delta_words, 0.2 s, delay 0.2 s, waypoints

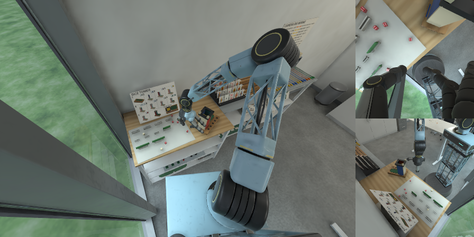R 74 865 595, 6 100 -2, 92 -6 -38, 39, tips 0 -32 175, 30 125 157, 0 30 178, -30 125 157. Camera 1086, 0 80 60, 100 0 0

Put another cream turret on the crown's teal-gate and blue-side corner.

R left 97 down 67 near 45 ccw 8 open 1t500500500i500499500m500501500r500499500
